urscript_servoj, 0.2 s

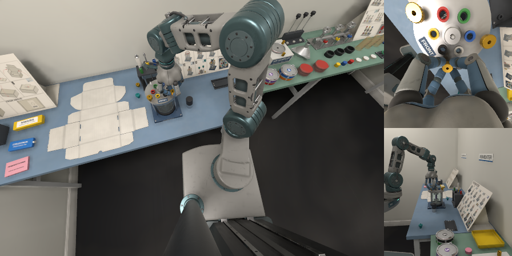R joints 13 -62 10 110 0 60 109, 448 228 196, 0 0 -100, 51 -86 0, 20, tips 0 -20 157, 18 0 157, 0 19 157, -21 0 157. Torso joints 589. Base. Camera 0 161 757, 40 -3 -92, -6 -100 0
servoj([0.2210, -1.0853, 0.1773, 1.9253, 0.0008, 1.0403, 1.8953])
rq_move(224)
set_thumb([0.000, -0.020, 0.157])
set_index([0.018, 0.000, 0.157])
set_middle([0.000, 0.019, 0.157])
set_ring([-0.021, 0.000, 0.157])
set_torso([0.589])
set_base([0.000, 0.000, 0.0000])

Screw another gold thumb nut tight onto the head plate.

servoj([0.1967, -1.0566, 0.1613, 1.9410, -0.0002, 1.0414, 2.3889])
rq_move(248)
set_thumb([0.000, -0.004, 0.149])
set_index([-0.002, 0.000, 0.146])
set_middle([0.001, -0.005, 0.144])
set_ring([0.002, 0.000, 0.144])
set_base([0.000, 0.000, -0.0001])
